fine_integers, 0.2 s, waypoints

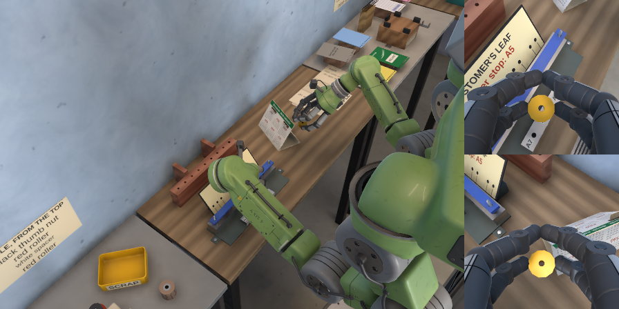R 519 -278 140, 51 49 -71, 69 -72 0, 0, tips 18 -7 146, 18 6 146, -18 20 146, -18 -21 146. L 505 9 143, 24 -59 -77, -86 -50 11, 0, tips 18 6 146, 18 -6 147, -18 -20 147, -18 20 147. Base. Camera 20 602 1078, 46 -50 -74, -77 -64 -5
51941,-27835,14039,-24772,-9966,-10210,0,1842,-668,14635,1842,587,14626,-1842,1976,14646,-1842,-2058,14634,50467,900,14277,22894,-12619,7256,0,1843,642,14585,1842,-612,14651,-1842,-2025,14665,-1842,2031,14660,0,0,0

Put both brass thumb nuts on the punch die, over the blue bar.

52611,-22315,14062,-23709,-11426,-9796,0,1842,-322,14475,1842,144,14417,-1842,1445,14490,-1842,-1519,14466,51994,5490,14372,22256,-13236,7313,0,1843,254,14471,1842,-148,14469,-1842,-1544,14462,-1842,1556,14461,2,15,3
